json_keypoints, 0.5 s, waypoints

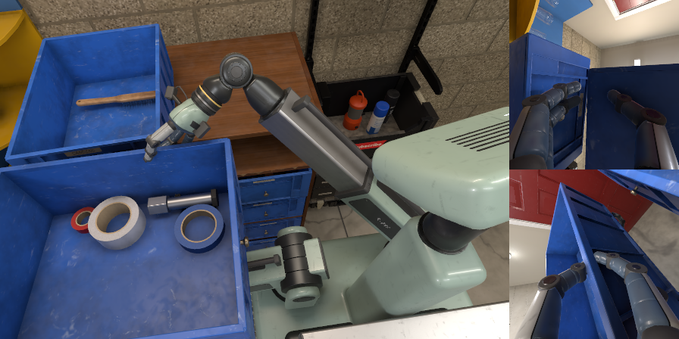R 230 461 1485, -34 79 -51, 47 -33 -82, 15, tips 0 -9 145, 12 7 146, -12 40 146. L 197 726 1271, 55 35 76, -81 1 58, 38, tips 0 28 146, 12 -27 146, -12 -27 146. Camera -186 284 2017, 55 -4 -84, -13 -99 -4
{"right": {"points": [270.6, 366.2, 1546.5, 221.5, 466.6, 1499.4, 237.7, 455.1, 1470.9], "thumb": [0.0, -8.6, 144.6], "index": [11.5, 7.0, 146.1], "middle": [-11.5, 39.7, 146.4]}, "left": {"points": [131.1, 683.7, 1179.6, 173.0, 726.2, 1287.7, 220.4, 725.4, 1254.0], "thumb": [0.0, 28.2, 145.8], "index": [11.5, -27.1, 146.4], "middle": [-11.5, -27.1, 146.2]}}

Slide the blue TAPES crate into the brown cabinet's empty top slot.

{"right": {"points": [272.4, 360.9, 1536.2, 224.6, 463.7, 1495.5, 233.7, 458.0, 1476.3], "thumb": [0.0, 11.0, 133.1], "index": [11.5, -8.8, 139.0], "middle": [-11.5, 9.6, 138.9]}, "left": {"points": [131.0, 683.4, 1150.4, 169.6, 725.8, 1261.1, 224.4, 725.0, 1221.7], "thumb": [0.0, 37.0, 147.2], "index": [11.5, -27.3, 146.4], "middle": [-11.5, -27.2, 146.2]}}
